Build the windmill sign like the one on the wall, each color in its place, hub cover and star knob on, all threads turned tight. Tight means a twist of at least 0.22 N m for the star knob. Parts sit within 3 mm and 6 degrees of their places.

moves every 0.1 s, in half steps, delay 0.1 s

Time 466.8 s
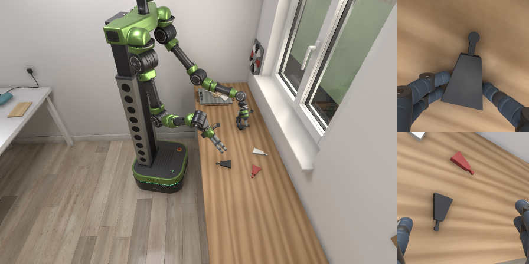C542 R536734474561571465513447416126t500425646i512574647m488574647e442721526 L588769562500600500538500407043t500532646i512476647m488468647e505696616

L496478501497502499500t500491498i500507498
L496448508498506494500t500491498i500508498m500507499
L493422519496516489500
L486406542496536474500
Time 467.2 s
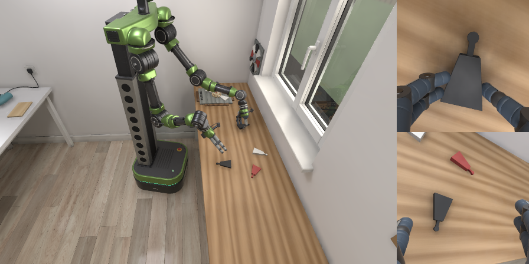C542 R536734474561571465513447416126t500425646i512574647m488574647e442721526 L588765562501600499536499407041t500530645i512476647m488469647e504697617

L478410568497558457500
L470434596503582436500
L463460615510598419500
L461482626523604409500
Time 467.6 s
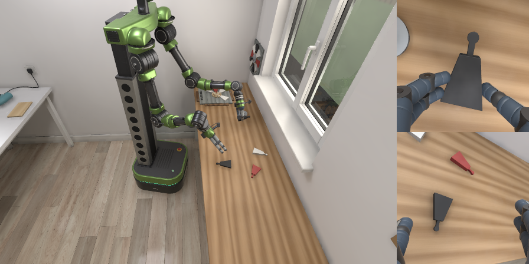C542 R536734474561571465513447416126t500425646i512574647m488574647e442721526 L585752572524597495505493400041t500530645i512476647m488469647e494707624

L460494631534604403500
L460500631547600405500
L461504632557594410500
L461502632570590425500
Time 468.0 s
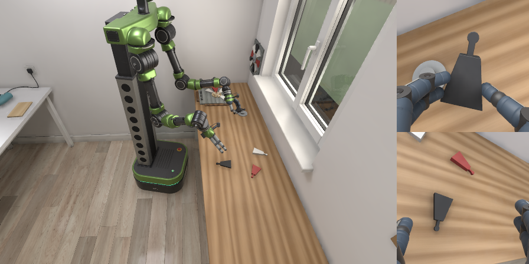C542 R536734474561571465513447416126t500425646i512574647m488574647e442721526 L581751592564576486455521413041t500530645i512476647m488469647e474718637

L463502632582584440500
L465500631591578456500
L465500633596576467500
L468500634601574480500
